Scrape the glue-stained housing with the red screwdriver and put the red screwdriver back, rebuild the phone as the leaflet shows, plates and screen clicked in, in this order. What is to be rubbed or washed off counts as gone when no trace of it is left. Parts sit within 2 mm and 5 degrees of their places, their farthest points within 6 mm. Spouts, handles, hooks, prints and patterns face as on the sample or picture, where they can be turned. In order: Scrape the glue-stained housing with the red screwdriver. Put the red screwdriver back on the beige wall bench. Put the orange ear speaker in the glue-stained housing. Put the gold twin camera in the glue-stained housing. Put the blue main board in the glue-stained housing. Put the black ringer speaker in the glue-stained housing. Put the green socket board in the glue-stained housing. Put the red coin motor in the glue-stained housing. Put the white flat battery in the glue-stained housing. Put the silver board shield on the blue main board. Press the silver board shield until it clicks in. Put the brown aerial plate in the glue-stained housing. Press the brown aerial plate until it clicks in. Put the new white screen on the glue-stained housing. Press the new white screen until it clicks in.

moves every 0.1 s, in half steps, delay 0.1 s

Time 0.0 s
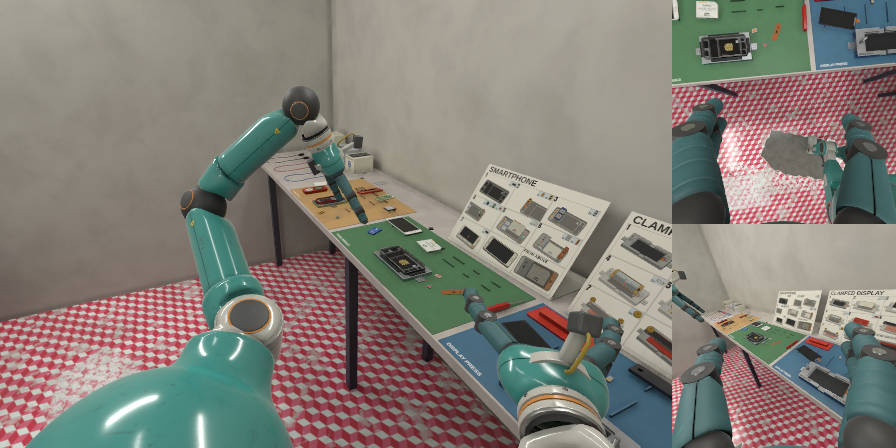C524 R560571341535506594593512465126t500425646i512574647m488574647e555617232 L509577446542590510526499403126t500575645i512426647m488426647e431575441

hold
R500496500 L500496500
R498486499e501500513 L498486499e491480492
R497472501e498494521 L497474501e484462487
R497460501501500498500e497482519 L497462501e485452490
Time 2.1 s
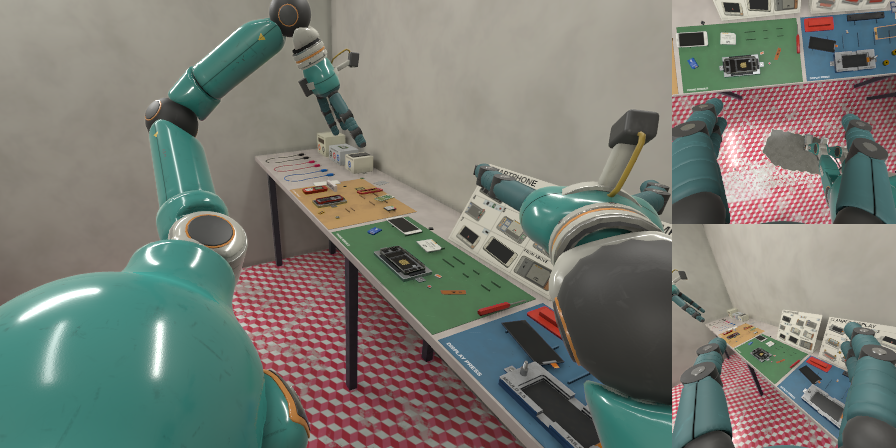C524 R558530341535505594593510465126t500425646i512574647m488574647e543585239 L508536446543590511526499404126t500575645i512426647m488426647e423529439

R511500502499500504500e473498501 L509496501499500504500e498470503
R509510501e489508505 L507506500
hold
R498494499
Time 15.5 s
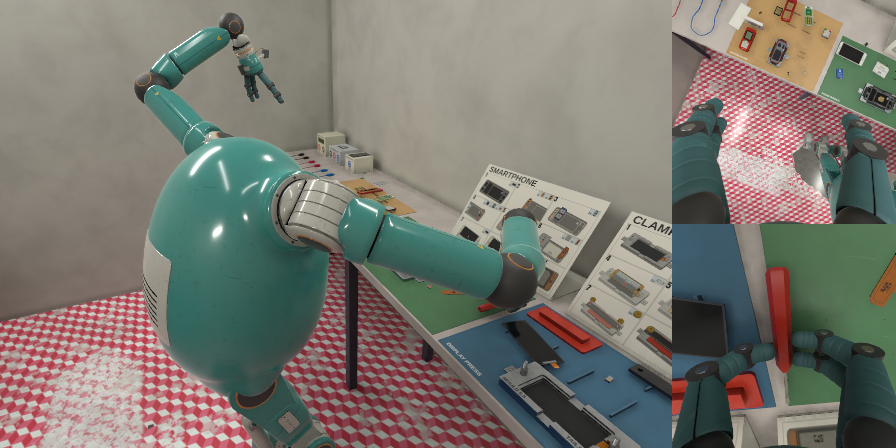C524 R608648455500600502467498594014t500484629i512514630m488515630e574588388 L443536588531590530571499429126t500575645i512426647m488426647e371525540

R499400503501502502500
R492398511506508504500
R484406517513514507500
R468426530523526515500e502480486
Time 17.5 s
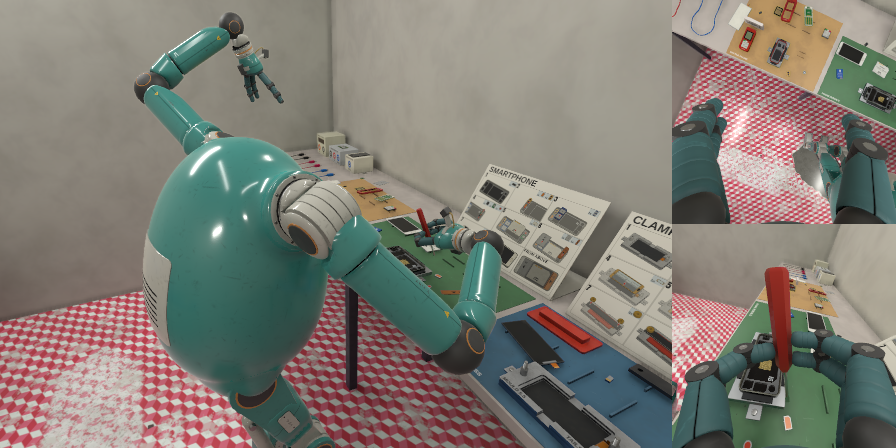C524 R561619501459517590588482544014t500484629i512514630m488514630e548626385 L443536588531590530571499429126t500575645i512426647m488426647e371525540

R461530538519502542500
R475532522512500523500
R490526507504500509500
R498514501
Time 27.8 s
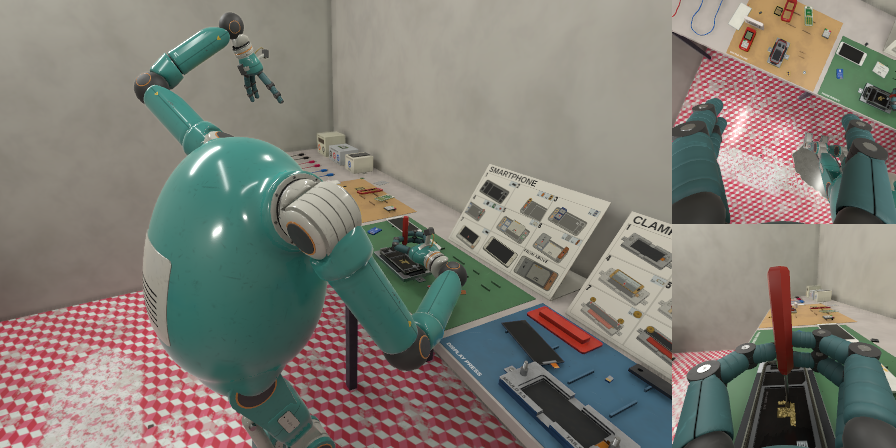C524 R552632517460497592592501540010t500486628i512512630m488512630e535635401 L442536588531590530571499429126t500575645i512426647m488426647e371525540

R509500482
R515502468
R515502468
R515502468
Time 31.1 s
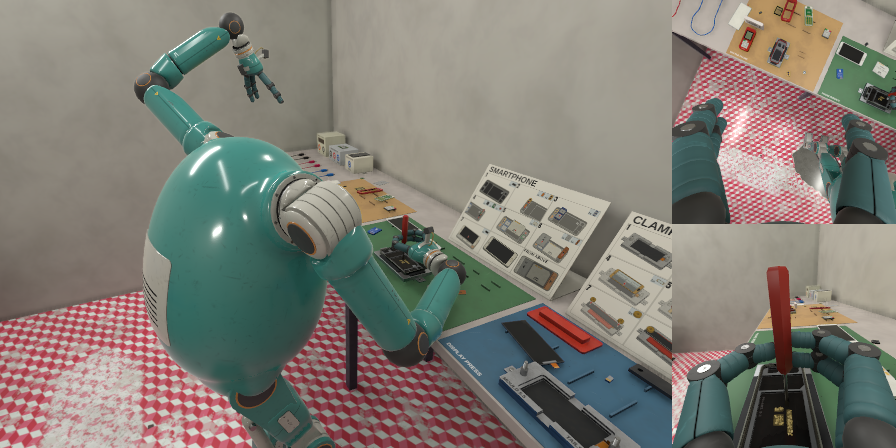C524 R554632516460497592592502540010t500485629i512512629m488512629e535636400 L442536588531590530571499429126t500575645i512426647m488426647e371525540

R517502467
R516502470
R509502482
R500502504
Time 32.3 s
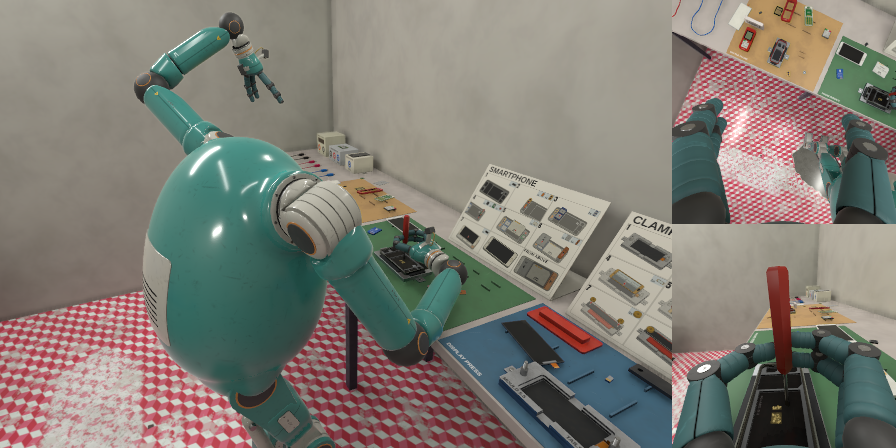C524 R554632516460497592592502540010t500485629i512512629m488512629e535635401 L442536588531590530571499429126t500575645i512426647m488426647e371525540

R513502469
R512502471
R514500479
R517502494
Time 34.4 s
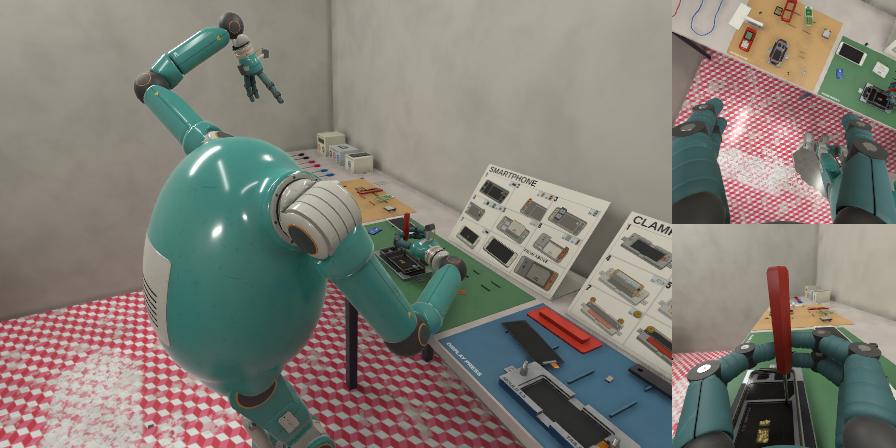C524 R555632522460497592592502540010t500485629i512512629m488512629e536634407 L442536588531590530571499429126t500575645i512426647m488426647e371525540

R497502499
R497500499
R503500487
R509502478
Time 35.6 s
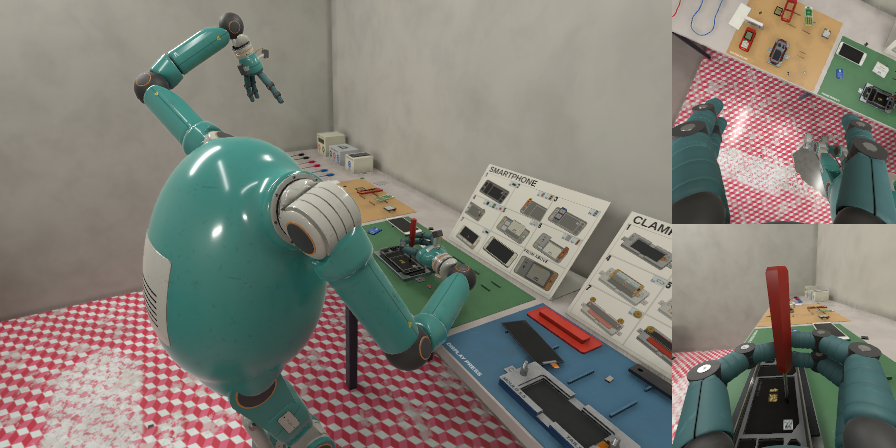C524 R558632512461497592592501540010t500485629i512512629m488512629e535635400 L442536588531590530571499429126t500575645i512426647m488426647e371525540

R488502524
R489500523
R489500523
hold
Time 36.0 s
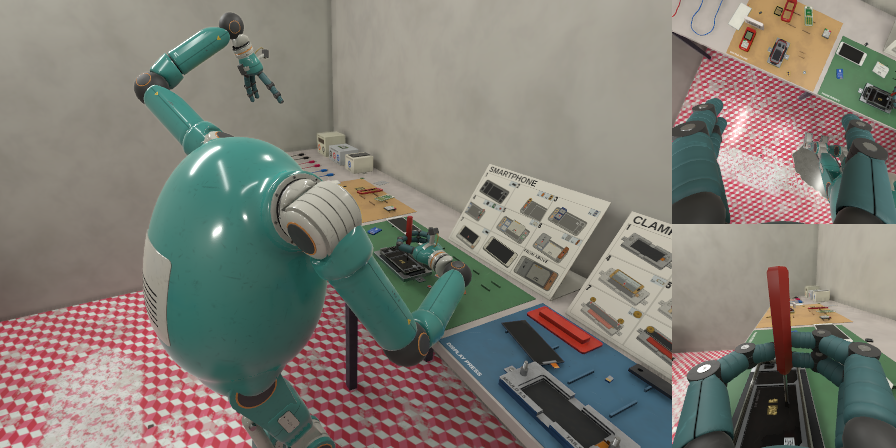C524 R556632517460497592592502540010t500485629i512512629m488512629e535635403 L442536588531590530571499429126t500575645i512426647m488426647e371525540

R500502496
R508502480
R510502475
R509502473
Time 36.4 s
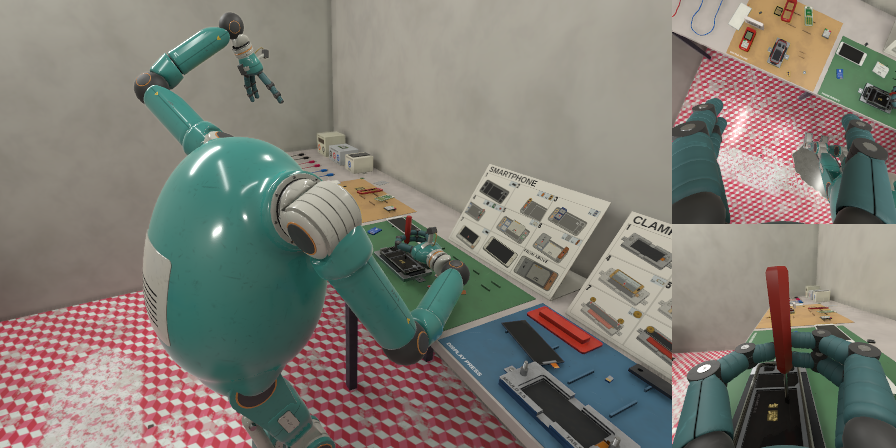C524 R556632516460497592592501540010t500485629i512512629m488512629e535635402 L442536588531590530571499429126t500575645i512426647m488426647e371525540

R510502475
hold
R497502504
R491500518
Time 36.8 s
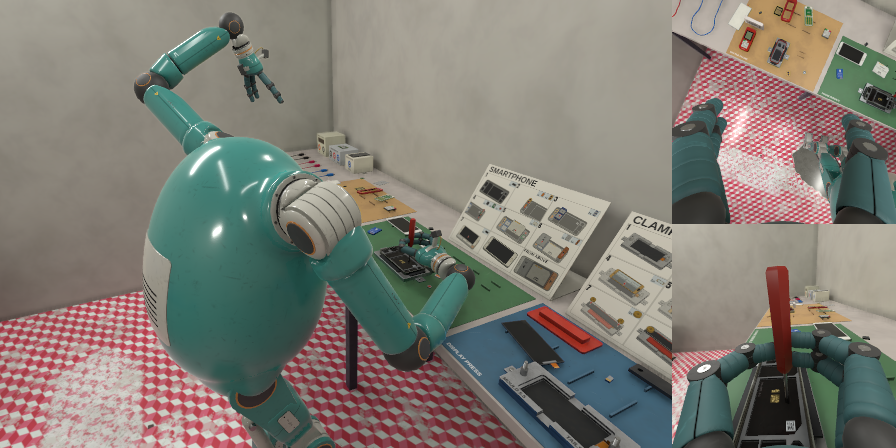C524 R557632513460497592592501540010t500485629i512512629m488512629e535636400 L442536588531590530571499429126t500575645i512426647m488426647e371525540

R488500524
R488500526
R489502523
hold
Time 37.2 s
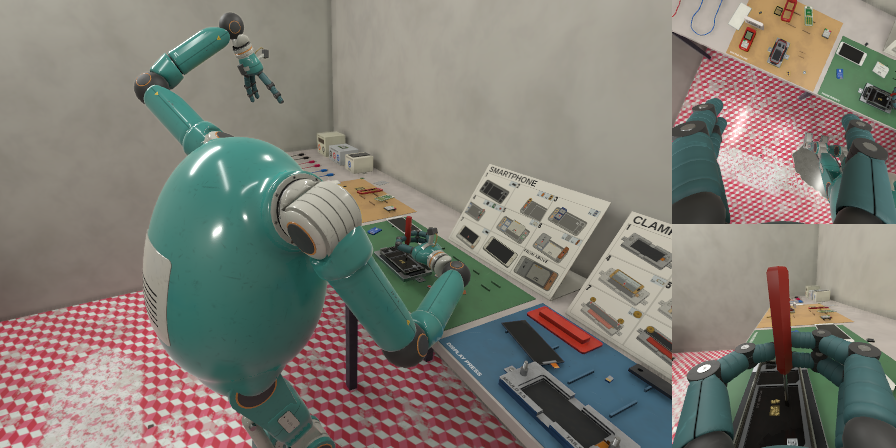C524 R555632517460497592592502540010t500485629i512512629m488512629e534636403 L442536588531590530571499429126t500575645i512426647m488426647e371525540

R502500495
R508502480
R509502473
R504502485
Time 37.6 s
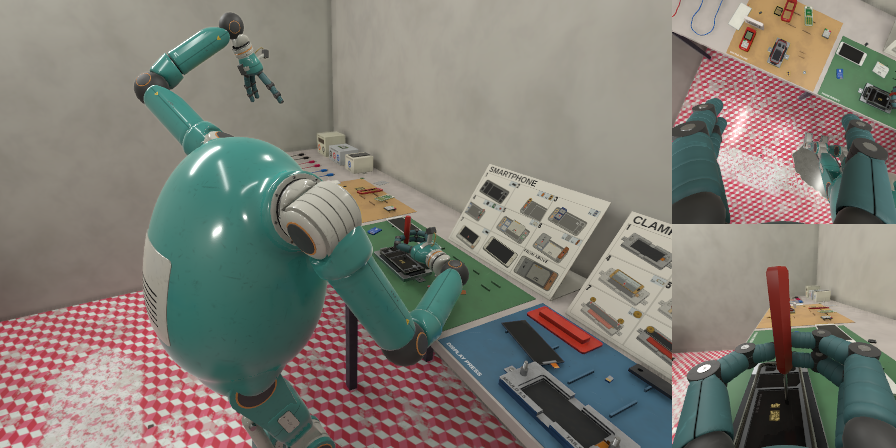C524 R555632516460497592592501540010t500485629i512512629m488512629e534636401 L442536588531590530571499429126t500575645i512426647m488426647e371525540

R494502505
R486502521
R481500525
hold
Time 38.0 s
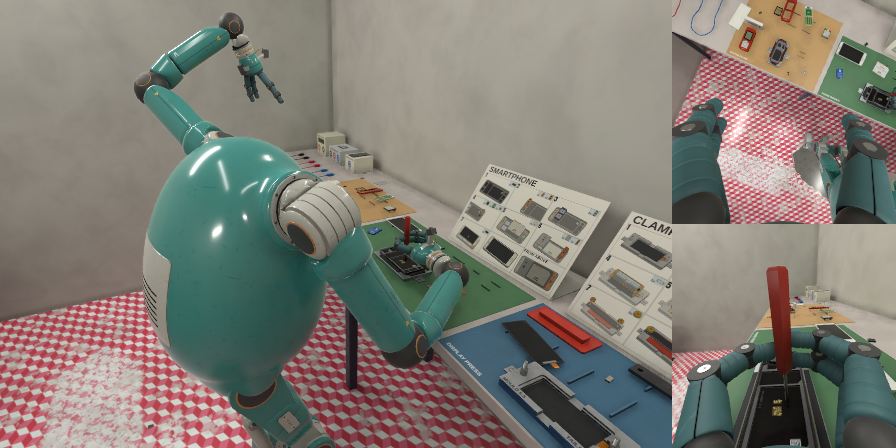C524 R553632518460497592592502540010t500485629i512512629m488512629e533636403 L442536588531590530571499429126t500575645i512426647m488426647e371525540

R499502494
R507502479
R510502475
R510502475t500518487i500488494m500487493
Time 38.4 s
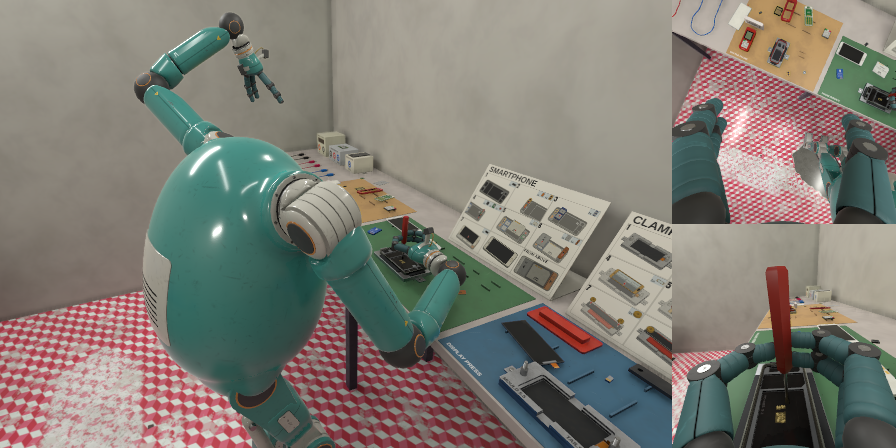C524 R554632515461497592592501540010t500485629i512512629m488512629e533636401 L442536588531590530571499429126t500575645i512426647m488426647e371525540

R510502475
hold
R497502504
R492502520
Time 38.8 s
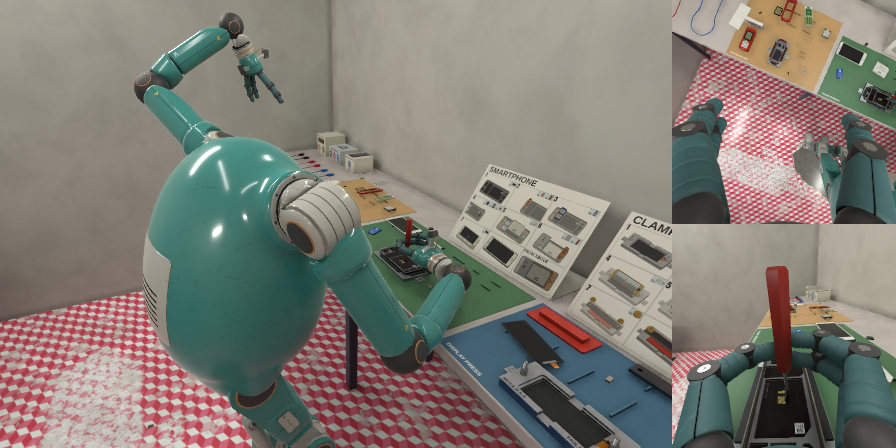C524 R555632512460497592592502540010t500485629i512512629m488512629e533637399 L442536588531590530571499429126t500575645i512426647m488426647e371525540

R488500526
R488500526
R488502524
hold
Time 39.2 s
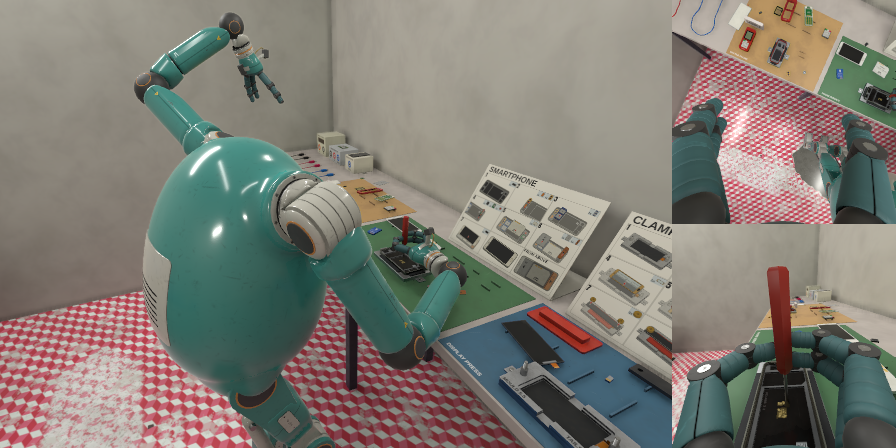C524 R552632517460497592592502540010t500485629i512512630m488512629e533637403 L443536588531590530571499429126t500575645i512426647m488426647e371525540

R502500495
R508500480
R512502474
R511502472
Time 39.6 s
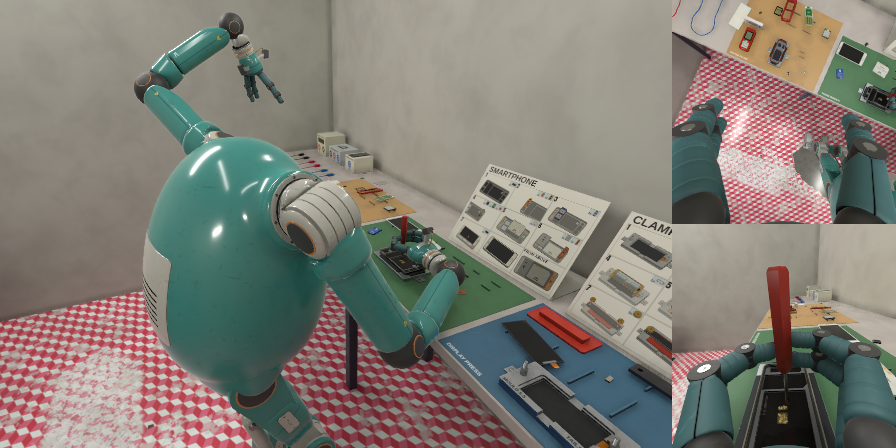C524 R553632515460497592592502540010t500485629i512512630m488512629e533637400 L442536588531590530571499429126t500575645i512426647m488426647e371525540

R509502473
R508502480
hold
hold
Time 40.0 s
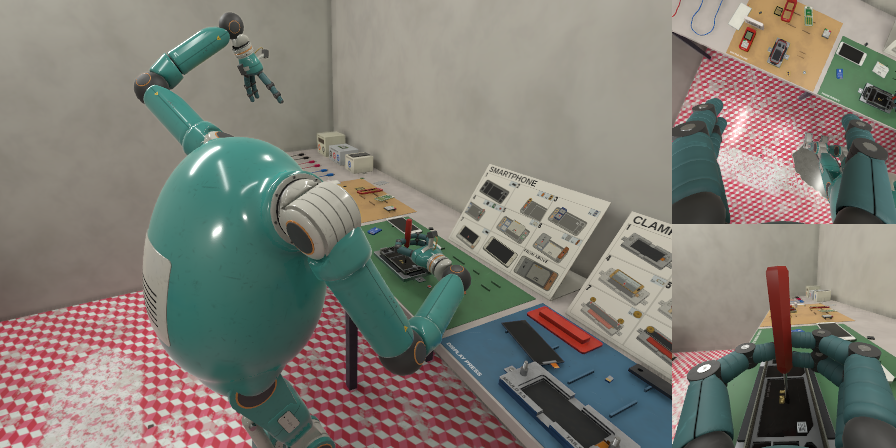C524 R554632511460497592592501540010t500485629i512512629m488512630e533637398 L442536588531590530571499429126t500575645i512426647m488426647e371525540

hold
R497502504
R493500513
R488500521
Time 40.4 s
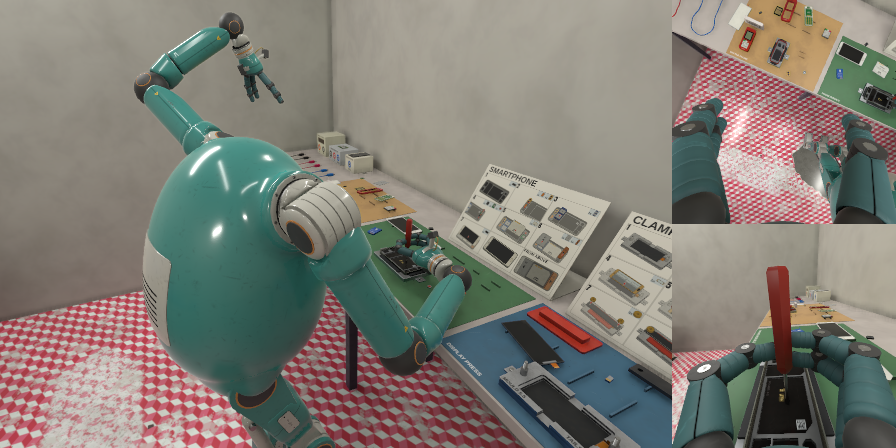C524 R554632512460497592592501540010t500485629i512512630m488512629e532637398 L442536588531590530571499429126t500575645i512426647m488426647e371525540

R488502524
R487500522
R487500522
R493502513
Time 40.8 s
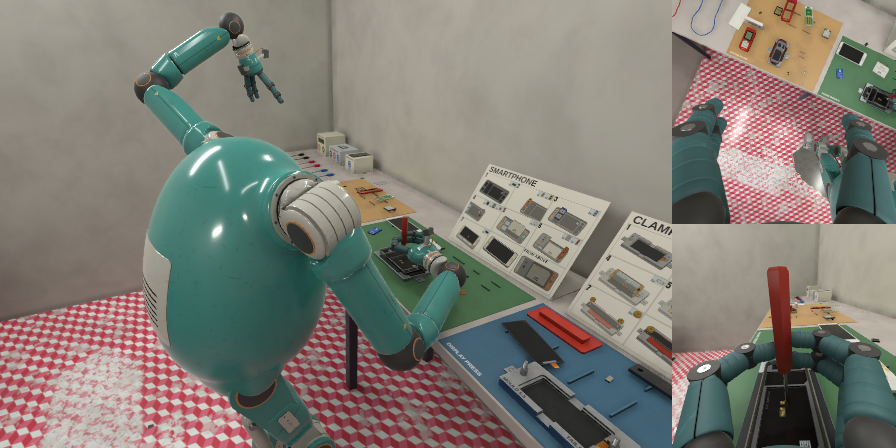C524 R552632516460497592592501540010t500485629i512512630m488512629e532637402 L442536588531590530571499429126t500575645i512426647m488426647e371525540

R501502493
R507502479
R511502472
R512502471
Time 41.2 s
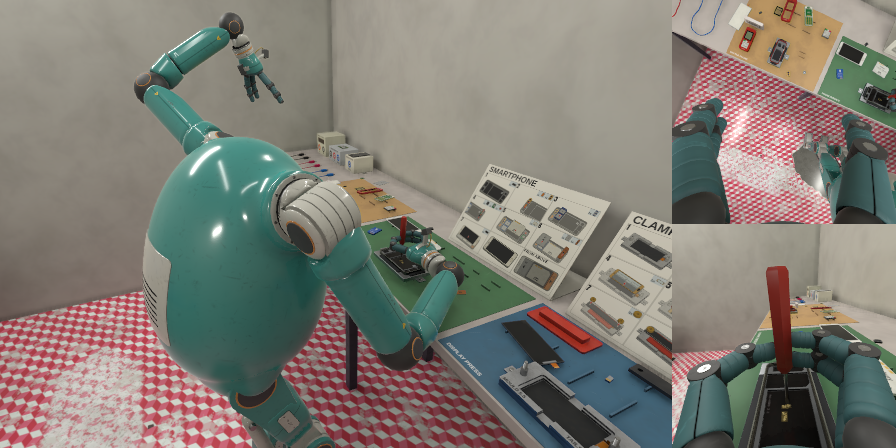C524 R552632515460497592592501540010t500485629i512512630m488512630e532637400 L442536588531590530571499429126t500575645i512426647m488426647e371525540

R512502471
R505502484
R497502504
R492502520
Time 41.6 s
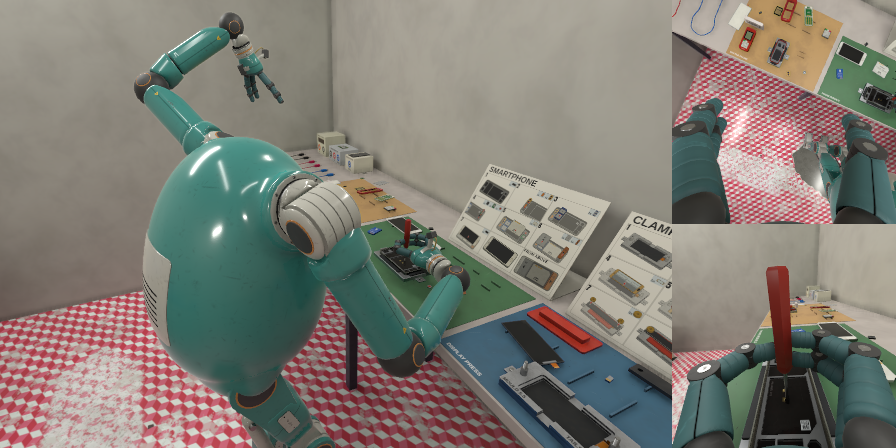C524 R553632511460497592592501540010t500485629i512512630m488512630e532637398 L442536588531590530571499429126t500575645i512426647m488426647e371525540

R488500526
R487500527
R488502524
hold
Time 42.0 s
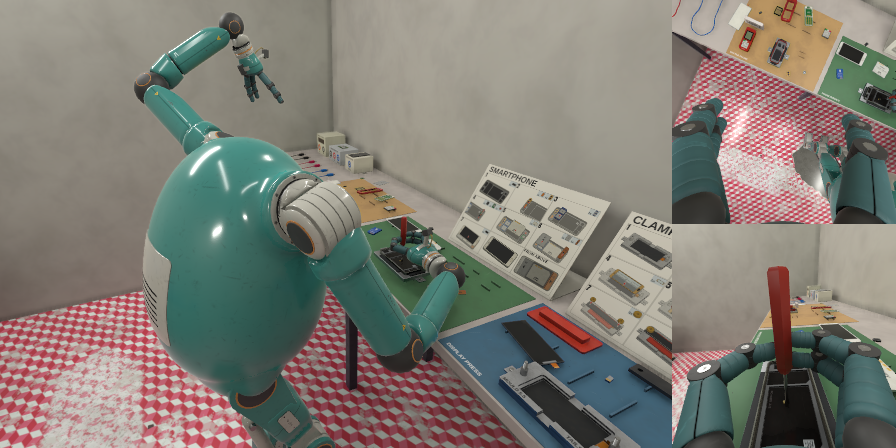C524 R551632516460497592592502540010t500485629i512512630m488512629e531637401 L442536588531590530571499429126t500575645i512426647m488426647e371525540

R501500493
R507502479
R512502474
R512502474
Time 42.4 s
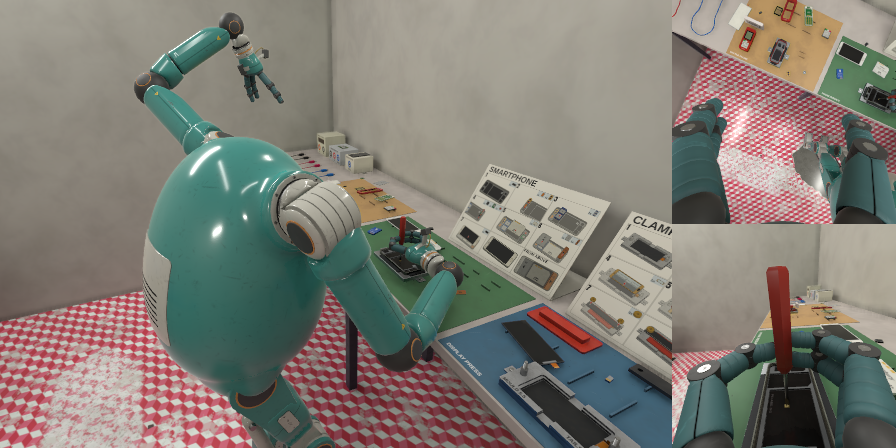C524 R551632514460497592592502540010t500485629i512512629m488512630e531637399 L442536588531590530571499429126t500575645i512426647m488426647e371525540

R511502472
hold
R497500504
R492502520
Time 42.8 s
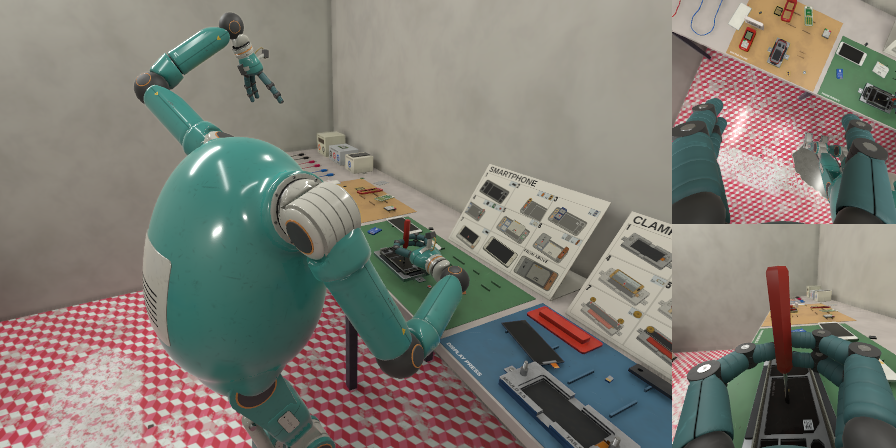C524 R553632510460497592592501540010t500485629i512512630m488512630e531637397 L442536588531590530571499429126t500575645i512426647m488426647e371525540

R488502526
R488500524
R488500524
hold
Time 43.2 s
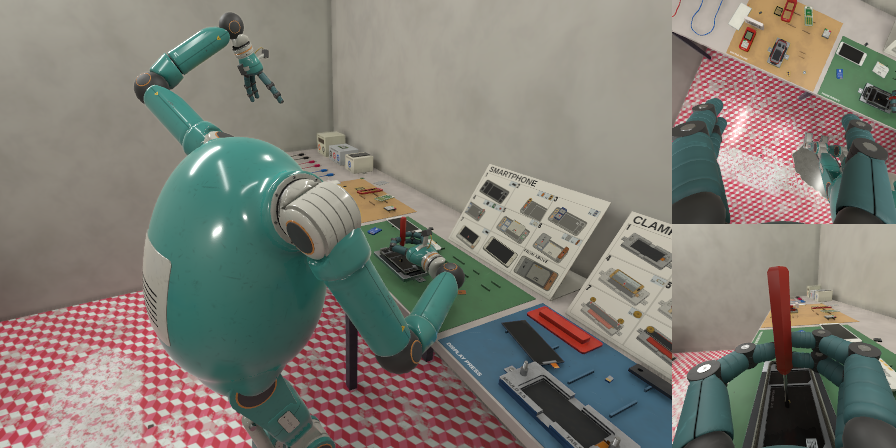C524 R550632515460497592592502540010t500485629i512512630m488512629e531638401 L442536588531590530571499429126t500575645i512426647m488426647e371525540

R502502495
R507502479
R509502473
R512502474
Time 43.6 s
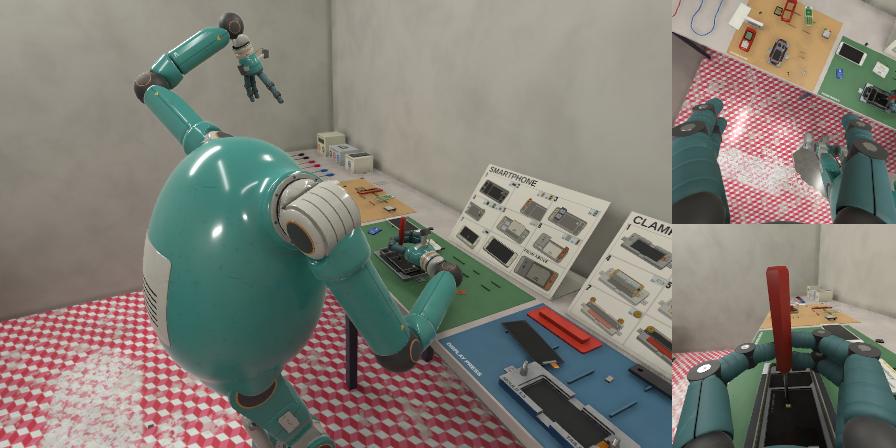C524 R551632514460497592592501540010t500485629i512512629m488512630e531638399 L442536588531590530571499429126t500575645i512426647m488426647e371525540

R512502474
hold
R497502504
R491500518
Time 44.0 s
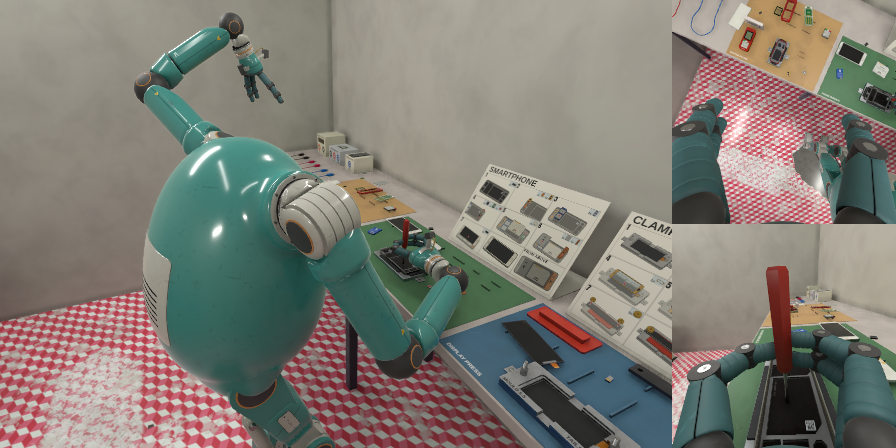C524 R552632510460497592592501540010t500485629i512512630m488512630e531638397 L442536588531590530571499429126t500575645i512426647m488426647e371525540

R488500524
R488502526
R488502524
hold
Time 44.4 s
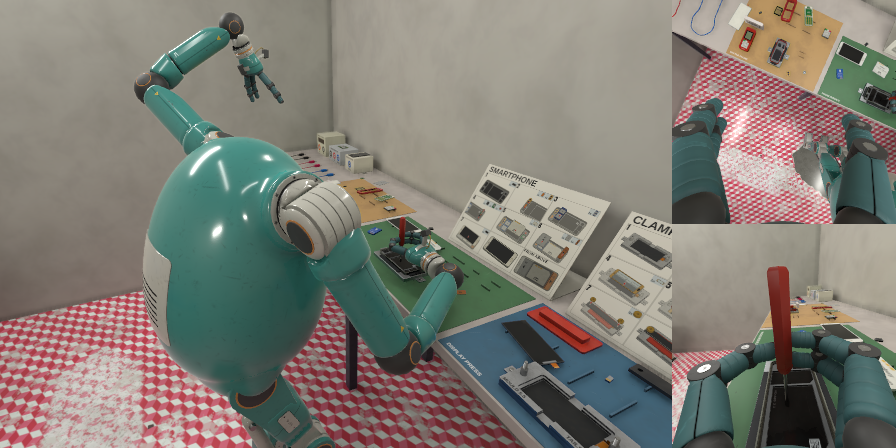C524 R550632515460497592592502540010t500485629i512512630m488512629e530638401 L442536588531590530571499429126t500575645i512426647m488426647e371525540

R502500495
R510502479
R512502474
R512502474
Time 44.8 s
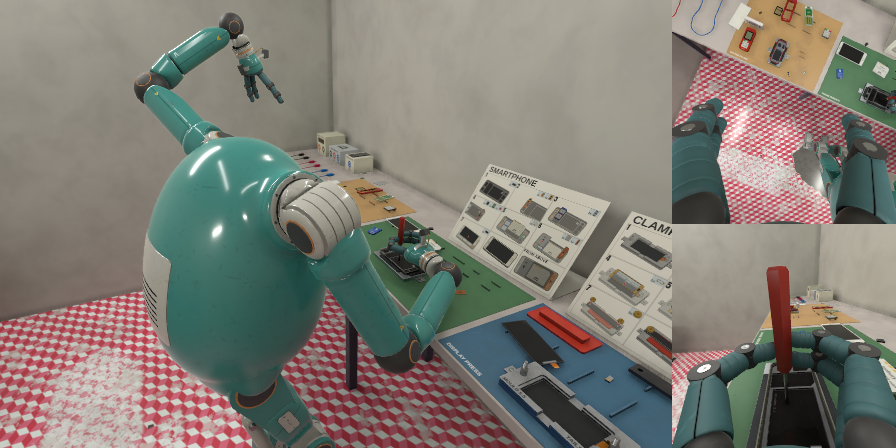C524 R550632514460497592592502540010t500485629i512512630m488512630e530638399 L442536588531590530571499429126t500575645i512426647m488426647e371525540

R512502474
R505502479
R495502485
R491502491
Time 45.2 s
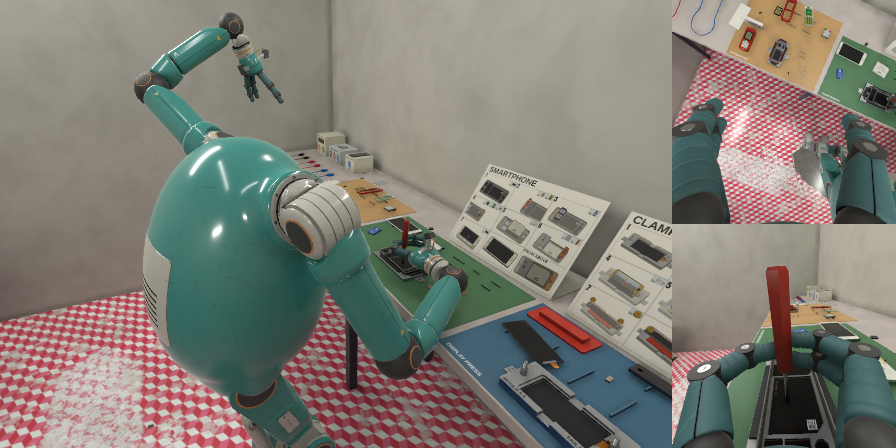C524 R552632509460497592592501540010t500485629i512512630m488512630e530638395 L442536588531590530571499429126t500575645i512426647m488426647e371525540

R494502496
hold
hold
hold
R500490500
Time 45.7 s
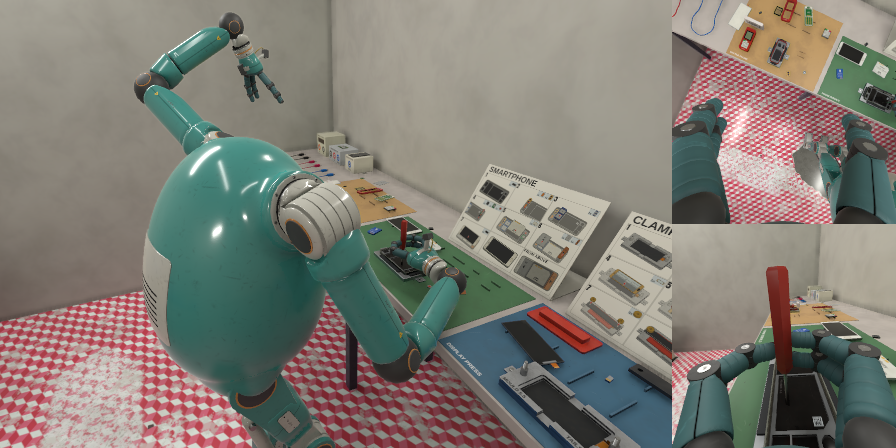C524 R550632508460497592592501540010t500485629i512512630m488512630e529638395 L442536588531590530571499429126t500575645i512426647m488426647e371525540

R501476497499500498500
R509452491496500493500
R519438484494500483500
R537446466485498465500
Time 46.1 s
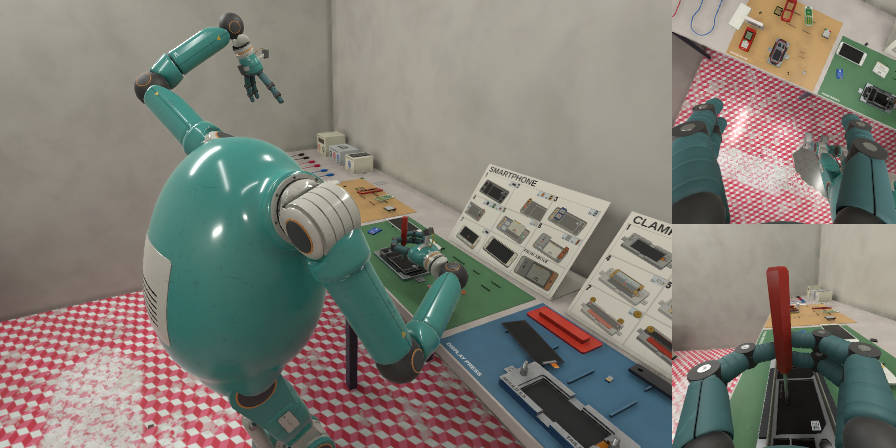C524 R552625507460500592592499540010t500485629i512512630m488512630e534636392 L442536588531590530571499429126t500575645i512426647m488426647e371525540

R554464451477494449500
R562480444476490443500
R560490445476486443500
R560496445474484444500
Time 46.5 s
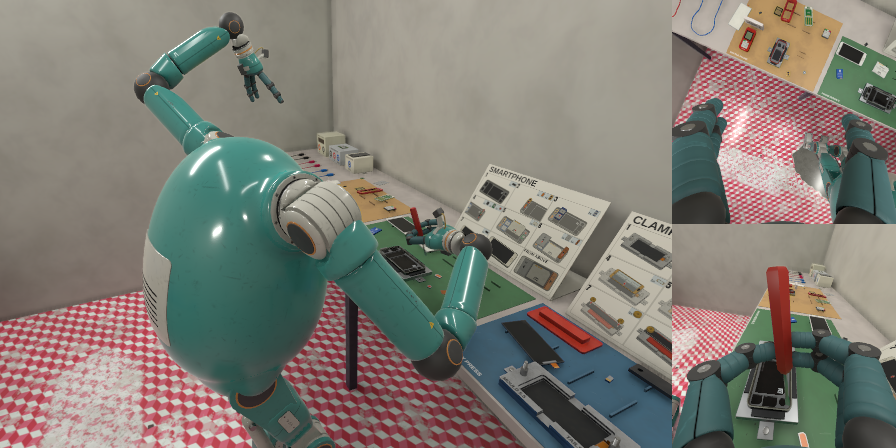C524 R563619497461530587584472547010t500485629i512512630m488512630e551622383 L443536588531590530571499429126t500575645i512426647m488426647e371525540

R559496448472480445500
R560496445470476446500
R560496445472472449500
R561498447471468452500
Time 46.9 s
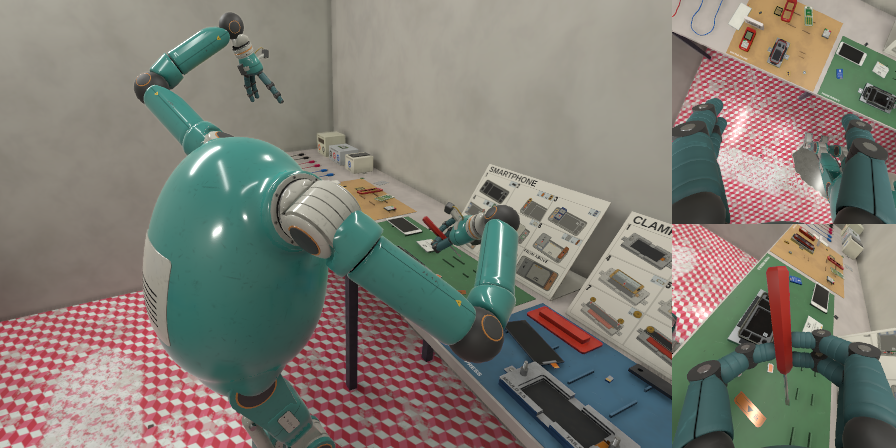C524 R575618485468561572560454566010t500485629i512512630m488512630e563606380 L442536588531590530571499429126t500575645i512426647m488426647e371525540

R559496448468466454500
R559496448467464456500
R559498448467462461500
R559498448466460463500
